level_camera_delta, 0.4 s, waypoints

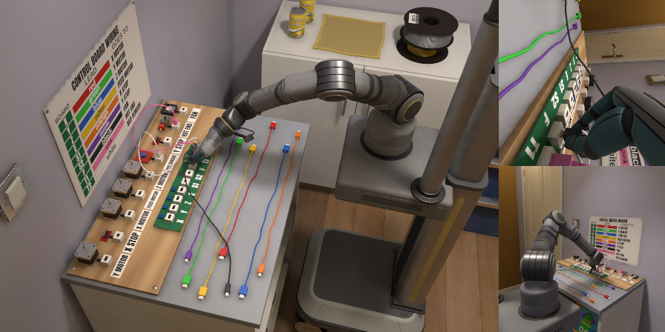R -158 1049 986, -65 76 9, -36 -20 -91, 2, tips 13 27 104, 13 47 106, 6 37 53. Base. Camera 1960, 0 74 68, 100 0 0

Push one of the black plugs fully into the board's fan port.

R499505498503499498498t506517495i503482493m500500500 B500500500
